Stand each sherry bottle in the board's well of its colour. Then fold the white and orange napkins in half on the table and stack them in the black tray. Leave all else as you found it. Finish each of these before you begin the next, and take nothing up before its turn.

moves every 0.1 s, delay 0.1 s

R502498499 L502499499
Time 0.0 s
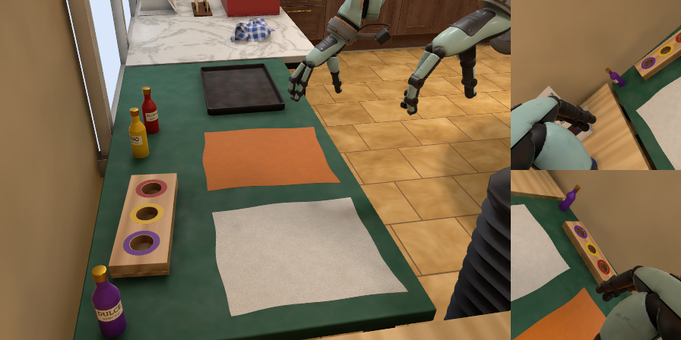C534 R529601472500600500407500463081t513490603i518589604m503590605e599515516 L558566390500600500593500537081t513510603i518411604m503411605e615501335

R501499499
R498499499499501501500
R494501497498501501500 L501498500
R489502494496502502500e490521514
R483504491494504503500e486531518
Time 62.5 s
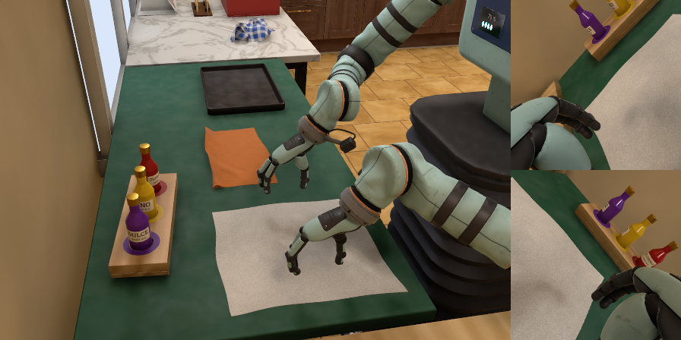C534 R512639442499600501402499481062t513502605i518576605m503577605e558602518 L523639388500600500598500519061t513498605i518424605m503424605e606607350

R500515499 L501516499
R500520498 L500521498
R500521498 L500521498
R500519499 L500519499500500501500
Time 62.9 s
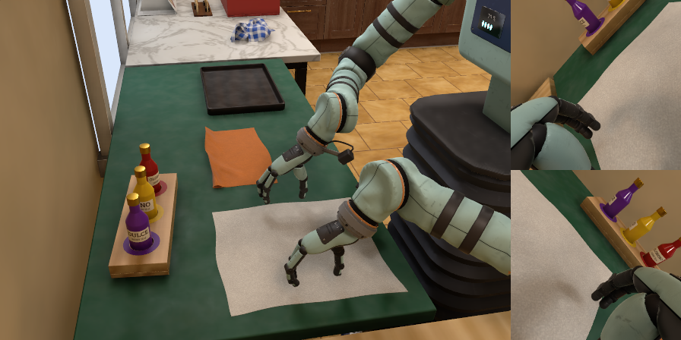C534 R512647441499600501402500481062t513502605i518576605m503577605e558603517 L522647387501600500598500519061t513498605i518423605m503424605e607607351

R500514500499499500500 L500514499
R501507501 L501507500
hold
hold
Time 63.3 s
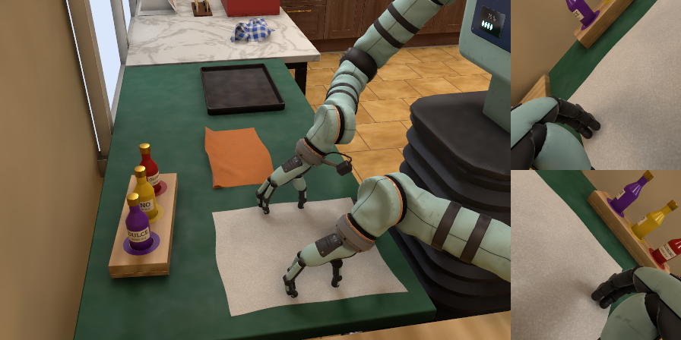C534 R512652441499600500402499480061t513503605i518576605m503577605e559603517 L522651387499600500598501519061t513497605i518423605m503423605e608607351

Lt500501500
hold
R500502500t500499500m500499501 L501502500m500500501
R500503500t500503500i500496500m500497500 L501503500t500499500i500502500m500503501
R501503501t500505500i500494500m500495500 Lt500497500i500504500m500505501
Ri500494500m500495500
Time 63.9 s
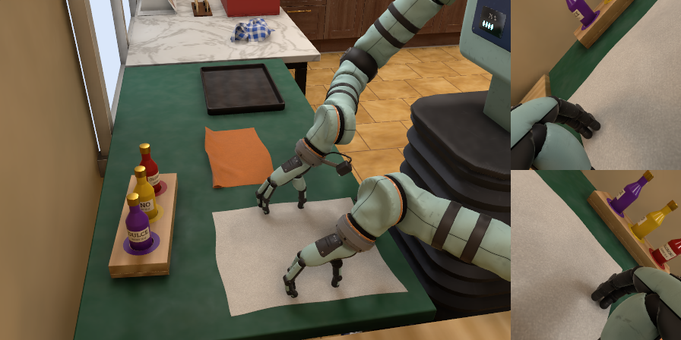C534 R512652441499600500402499480061t513502604i518574605m503577605e559603516 L522651387499600500598501519061t513497605i518424605m503424605e608607351

Rt500506500i500494500 Lt500496500i500504500m500505500
Ri500494500m500499500 Li500504500
Li500505500m500502500
Rt500502500i500495500 Lt500495500m500501500
Li500505500
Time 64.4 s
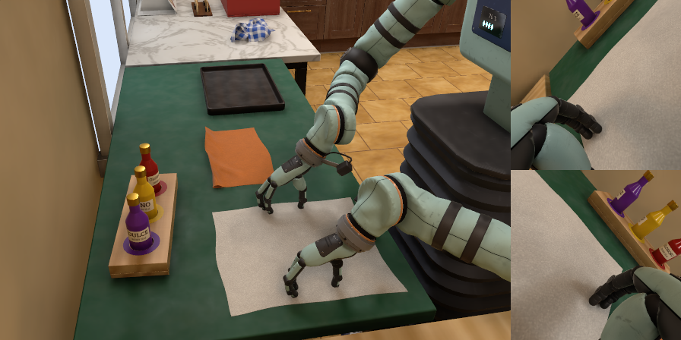C534 R512652441499600500402499480058t513502604i518567605m503577605e559603517 L522652387499600500598501519059t513498604i518429605m503424605e608607351

Ri500495500 Lt500498500m500501500
Lt500499500
hold
Ri500495500 Lt500499500
Rt500503500i500499500
Rt501519500i500490499m500494500 Lt500498500i500501500
Rt502534495i499480496m500489499 Lt501482500i499510499m500506500
Rt503545489i499473493m501484498 Lt502467496i499520497m500511499
Rt504543487i499478493m501485498 Lt503456490i499528494m500516498
R498503500t504533486i500483493m500485497 Lt504457488i500523494m500515498
